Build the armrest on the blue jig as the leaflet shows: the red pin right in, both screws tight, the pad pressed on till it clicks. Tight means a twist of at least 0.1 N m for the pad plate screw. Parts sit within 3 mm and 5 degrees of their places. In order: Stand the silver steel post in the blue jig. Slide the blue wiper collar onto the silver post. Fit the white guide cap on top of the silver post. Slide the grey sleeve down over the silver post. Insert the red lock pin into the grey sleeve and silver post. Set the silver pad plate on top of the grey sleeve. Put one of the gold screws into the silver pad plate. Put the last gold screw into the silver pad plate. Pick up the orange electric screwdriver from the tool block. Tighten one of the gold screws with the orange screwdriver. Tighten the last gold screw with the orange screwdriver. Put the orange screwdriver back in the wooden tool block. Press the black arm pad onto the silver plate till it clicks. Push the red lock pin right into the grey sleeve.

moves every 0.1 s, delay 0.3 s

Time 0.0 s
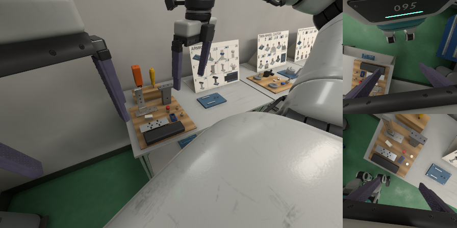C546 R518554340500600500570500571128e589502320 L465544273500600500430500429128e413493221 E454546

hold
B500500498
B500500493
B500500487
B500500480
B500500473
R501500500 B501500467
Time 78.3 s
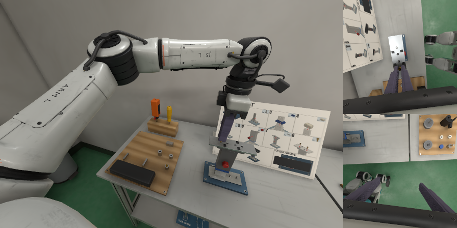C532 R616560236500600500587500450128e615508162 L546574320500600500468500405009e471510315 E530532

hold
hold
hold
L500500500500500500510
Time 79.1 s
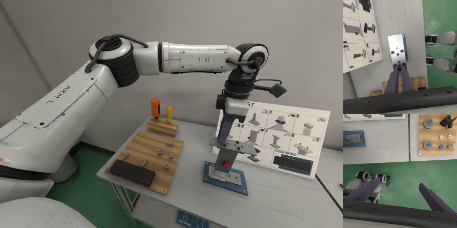C532 R616560236500600500587500450128e615508162 L546576320500600500468500405009e471511315 E530532

hold
L499498500
L499488500
L496479500500500500497
L481483501e482488500
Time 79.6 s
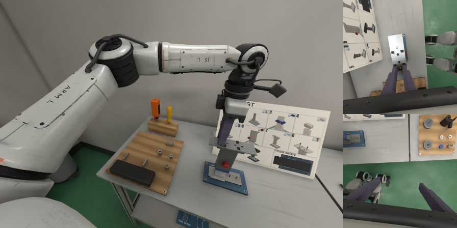C532 R616560236500600500587500450128e615508162 L546576320500600500468500405018e471511315 E530532

L466493503
L458509504499500500500
L456522505
L456528504
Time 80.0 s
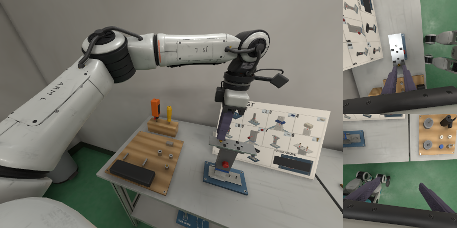C532 R616561236500600500587500450128e614508162 L542570321500600501468501405018e467507315 E530532

L456528503
L455528504
L457529504e459514501
L461534503e464515499
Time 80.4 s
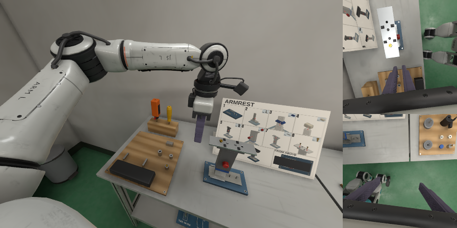C532 R616560236500600500587500450128e615508162 L523578322501600500468500405015e448510319 E530532

L466538503e469518499
L474542502e478518500
L483543501
L492536501
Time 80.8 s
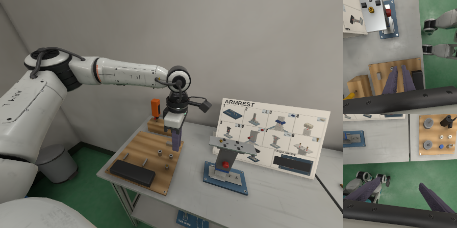C532 R616560236500600500587500450128e615508162 L505591324501600500468500405015e429517320 E530532

L497525501
L499513500
hold
hold
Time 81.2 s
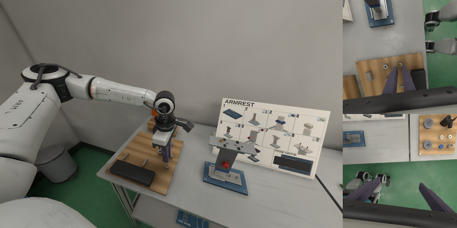C532 R616560236500600500587500450128e615508162 L496609325500600500468500405015e423525321 E530532

hold
L501509500
L501517500
L500518500
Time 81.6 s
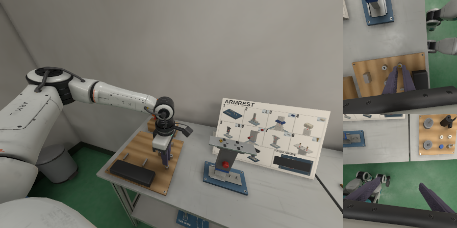C532 R616560236500600500587500450128e615508162 L496613325500600500468500405015e423526322 E530532

L500513500
L500507500
hold
hold
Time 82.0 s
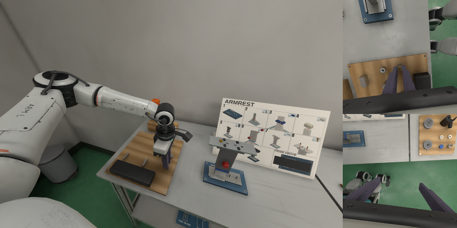C532 R616560236500600500587500450128e615508162 L496619325500600500468500405015e424529322 E530532

L500500500500500500484
hold
hold
hold
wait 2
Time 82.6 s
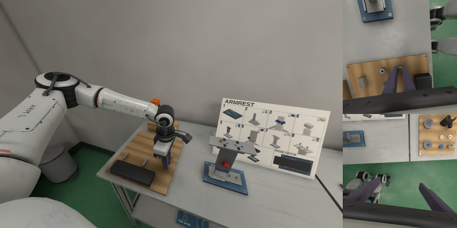C532 R616560236500600500587500450128e615508162 L496620325500600500468500405015e425529323 E530532

hold
hold
L500487500
L500473500
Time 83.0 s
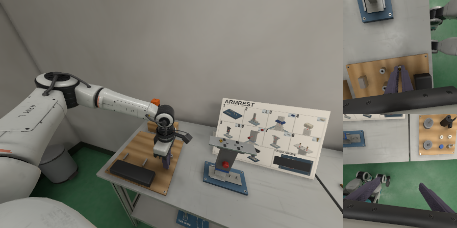C532 R616560236500600500587500450128e615508162 L496620325500600500468500405009e425529323 E530532

L502461500e497482495
L505452499
L510449498
L516450497
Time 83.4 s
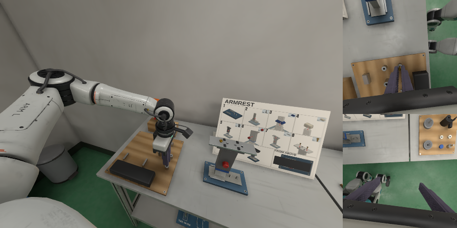C532 R616560236500600500587500450128e615508162 L496612325500600500468500405009e423527322 E530532

L524453497
L531457496e530476498
L538463495
L543468493
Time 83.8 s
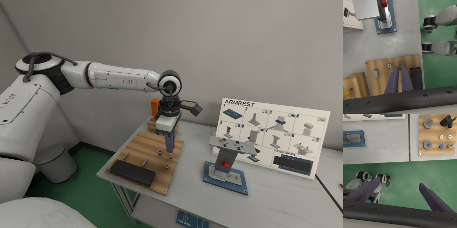C532 R616560236500600500587500450128e615508162 L502590324500600500468500405009e426518320 E530532

L547475493
L549480493
L550483492
L551484492
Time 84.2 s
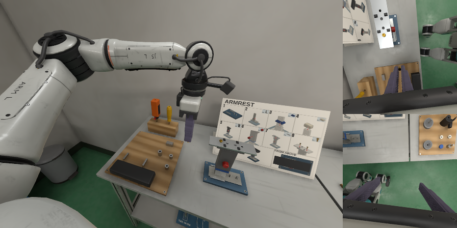C532 R616560236500600500587500450128e615508162 L519574321500600499468499405009e442509319 E530532

L552485493501500499500e551494482
L551487493
L548496493
L542508494
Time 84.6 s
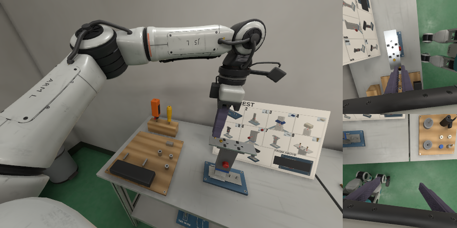C532 R616560236500600500587500450128e615508162 L542566318499600499468499405009e465506315 E530532

L527518498
L511521501
L502513501
hold
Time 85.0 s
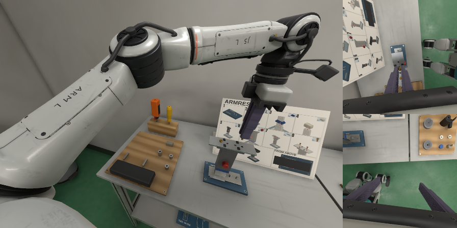C532 R616561236500600500587500450128e614508162 L561566314499600499468499405009e486508305 E530532

L500501501
hold
hold
hold
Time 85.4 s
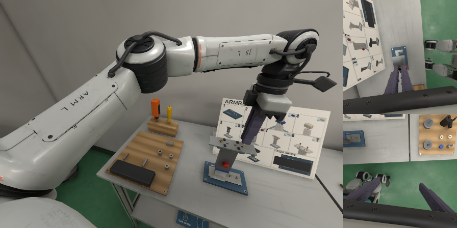C532 R616560236500600500587500450128e615508162 L563571314500600500468500405009e488510306 E530532

L499504500
L499508500
L499508500500501500500
L500507500
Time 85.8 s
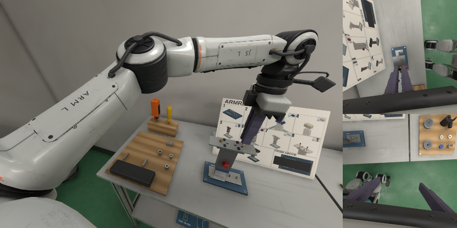C532 R616560236500600500587500450128e615508162 L563571314500600500468500405009e488511306 E530532

L500507500
L500507500
L500504500
hold
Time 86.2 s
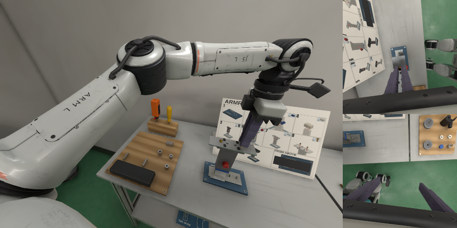C532 R616560236500600500587500450128e615508162 L563575314500600500467500406009e488512307 E530532

hold
L500500500500500500510
L500500500500500500509
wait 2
L500496500500500500540
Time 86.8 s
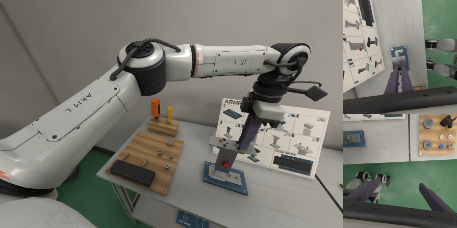C532 R616560236500600500587500450128e615508162 L563576315500600500467500406009e488513307 E530532

L500487500500500500540
L500479499500500500540
L500473499500500500533
L500473500
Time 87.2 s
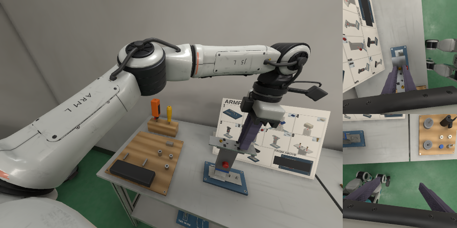C532 R616560236500600500587500450128e615508162 L563576315500600500467500406018e488512307 E530532

L500478500
L500487500
L500495500
hold
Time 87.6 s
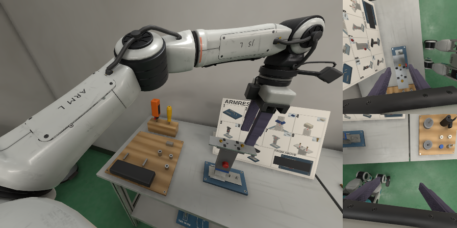C532 R616560236500600500587500450128e615508162 L563565314500600500467500406058e489508304 E530532

hold
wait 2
R500498500 L500498500
R500491500e500491500 L500491500e501489498
R500483500e500482500 L500483500e501481498
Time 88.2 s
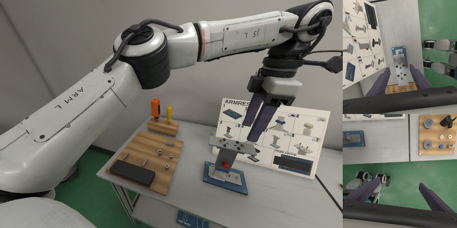C532 R616560236500600500587500450128e615508162 L563561314500600500467500406064e489507303 E530532

R500477500e500478501 L500477500e501478498
R500477500e499479501 L500477500e501480498
R500480500e500480500 L500479500e501481499
R500482500e501481500 L500483500e501482501
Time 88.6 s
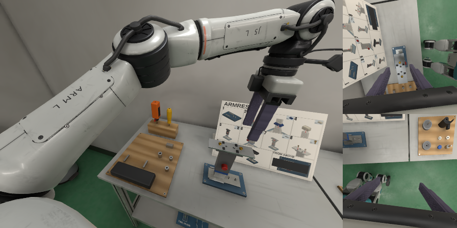C532 R616560236500600500587500450128e614509162 L563560314500600500467500406064e490508302 E530532

R500487500e502484499 L500488500e499483503
hold
hold
hold
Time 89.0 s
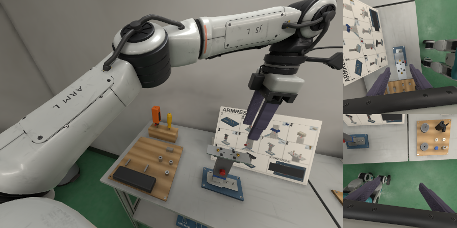C532 R616559236500600500587500450128e614509162 L563560314500600500467500406064e490507302 E530532

R500499500
hold
B502500501
B512500505
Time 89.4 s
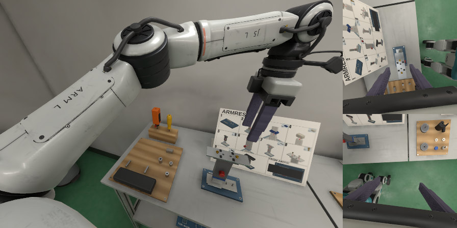C532 R616561236500600500587500450128e615508162 L563561314500600500467500406064e489507303 E530532

B525500510
B532500512
B528500511
B515500506
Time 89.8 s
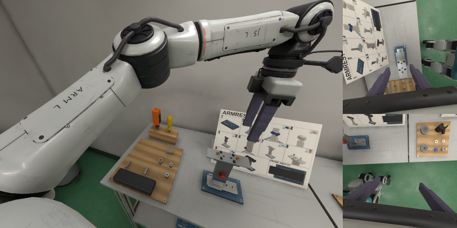C532 R616560236500600501587500450128e614508161 L563561315500600501467501406064e490507302 E530532

hold
L499498496501500500500
L500499499
hold
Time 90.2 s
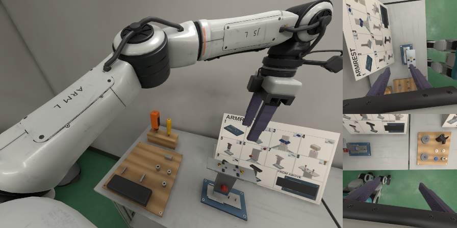C532 R616561236500600500587500450128e614508162 L563562314500600500467500406064e489507302 E530532

hold
hold
hold
hold
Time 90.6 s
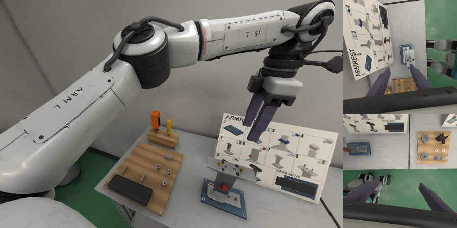C532 R616560236500600500587500450128e615508162 L563561314500600500467500406064e489507302 E530532

L491502508
L481503516
L471505525
L464506530500501500500
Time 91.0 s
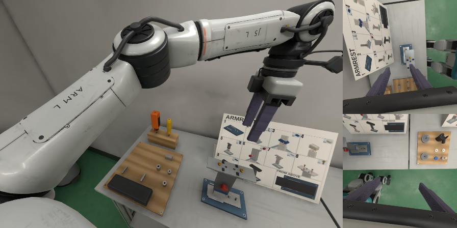C532 R616560236500600500587500450128e615508162 L562561315500600500467500406064e489507302 E530532

L461507533
L460507534
L460507534
L460507534
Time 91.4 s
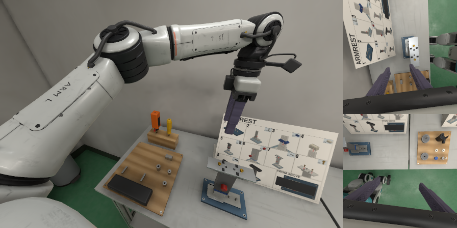C532 R616560236500600500587500450128e615508162 L549564326500600501466501406064e478507310 E530532

L460507533500501501500e470504509
L461507533e472504507
L461506534e474506506
L460507534e475507505
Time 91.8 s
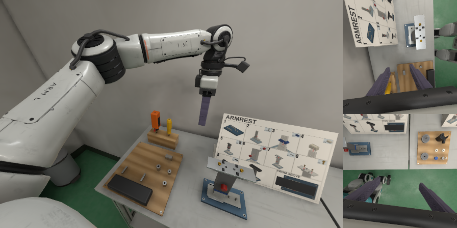C532 R616560236500600500587500450128e615508162 L531567342500600501466501406064e462509317 E530532

L460507534
L460506534
L460506534500501500500
L460507534
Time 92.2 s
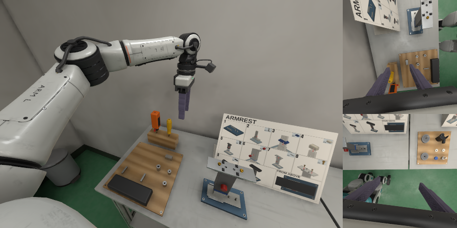C532 R616561236500600500587500450128e615508162 L513570357500600500465500406064e449512320 E530532

L461508534
L461507534501500501500
L462508532
L466511529501501501500
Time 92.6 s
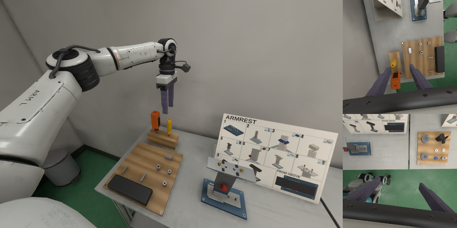C532 R616561236500600500587500450128e615508162 L496573372501600500464500407064e441516322 E530532

L477515520
L489517510
L497511504
L500504501
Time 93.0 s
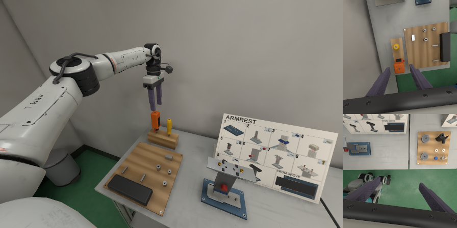C532 R616561236500600500587500450128e615508162 L480578386500600500463500407064e439520323 E530532

hold
hold
L501510499500500499500
L501522499
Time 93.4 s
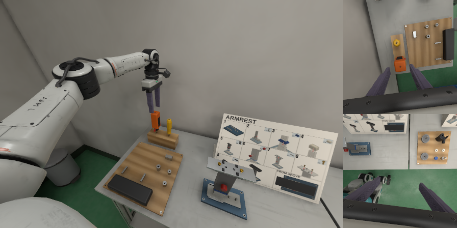C532 R616561236500600500587500450128e615508162 L478582388499600501463501407064e439523324 E530532

L500532500
L499538501e496512502
L500540500
L500538500
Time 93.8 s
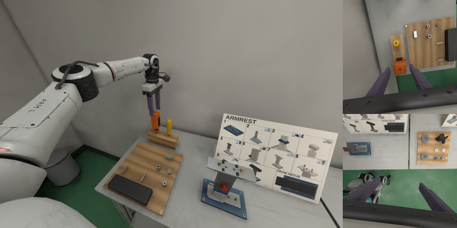C532 R616561236500600500587500450128e615508162 L479588387500600501463501407064e437525324 E530532

L500531500
L500522501
L500512501
hold
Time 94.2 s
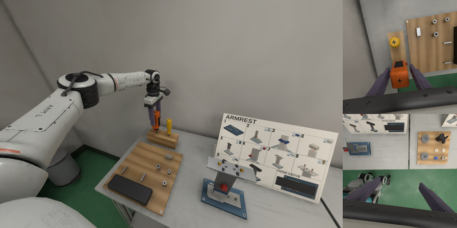C532 R616560236500600500587500450128e615508162 L479605387500600501463501407064e436531325 E530532

hold
L500499500500500500460
L500499500500500500460
L500500500500500500460
L500500500
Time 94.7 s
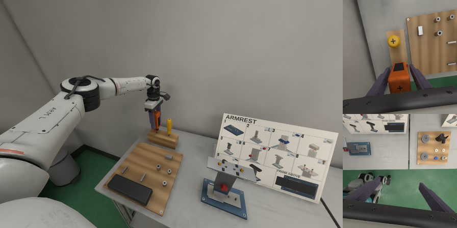C532 R616560236500600500587500450128e615508162 L479609388500600501463501407064e436534326 E530532

L500500500500500500460
L500500500500500500490
L500500500500500500490
L500500500500500500490
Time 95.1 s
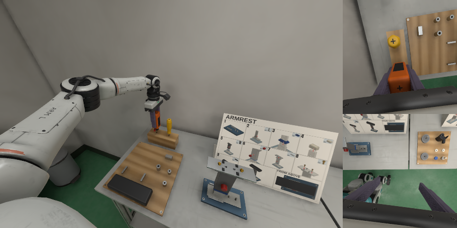C532 R616560236500600500587500450128e615508162 L479609387500600501463501407042e436534326 E530532

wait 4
L500488500
L500475500
L501460500
L501451499
L503448497
L506451492
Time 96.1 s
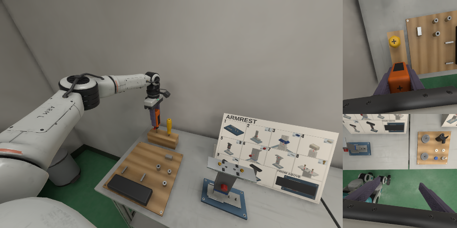C532 R616560236500600500587500450128e615508162 L478604387500600500463500407042e436532325 E530532

L516462480
L526475468
L531482463e497485495
L532484461e500485495
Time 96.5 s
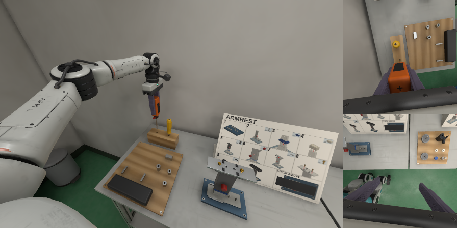C532 R616560236500600500587500450128e615508162 L480583386500600501463501407042e437523324 E530532

L532485460e503487496
L532485461e507489497
L533485461e510489497
L533485461e513488496
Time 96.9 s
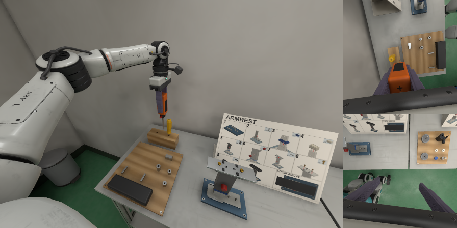C532 R616560236500600500587500450128e615508162 L492574370500600502463501407042e435516321 E530532

L532485461e515488496
L532485461e518488495
L532485461499499500500e520487494
L532485461e522487493
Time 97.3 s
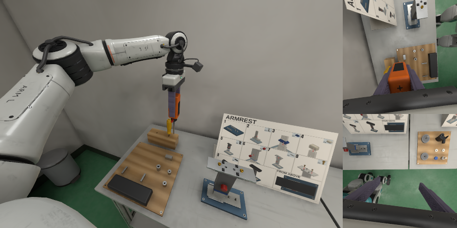C532 R616561236500600500587500450128e615508162 L507568353500600501463501407042e439511320 E530532

L532484461
L532485461
L532485462
L532485462
